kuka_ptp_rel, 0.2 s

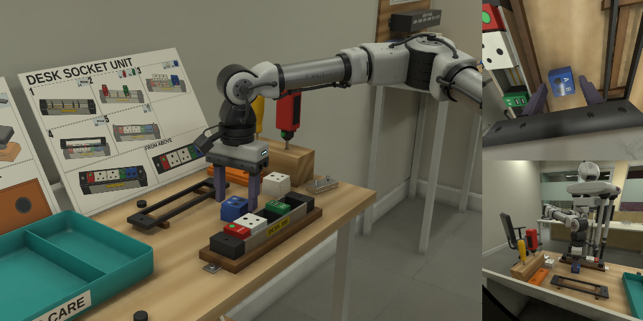R joints 19 102 -95 95 -79 84 -42, 711 260 840, 1 0 -100, 88 47 1, 62. Torso joints 543. Base. Camera -115 748 1281, 80 -48 -35, -51 -86 1

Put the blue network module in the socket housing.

GRIP(30.8)
